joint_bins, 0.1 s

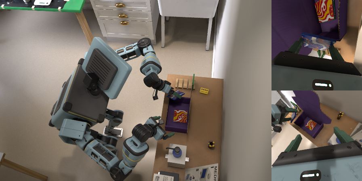R joints 117 31 -33 98 -102 99 9, 596 -150 273, 48 52 -71, 74 -67 1, 110. L joints 133 31 -79 107 -121 90 -47, 618 108 155, 68 -1 -74, -63 50 -59, 84. Torso joints 263. Base. Camera 703 -642 1615, -20 45 -87, 97 19 -13

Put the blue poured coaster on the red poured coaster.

128 128 128 128 128 128 128 255 131 121 123 122 132 125 97 176 128 128 128 128
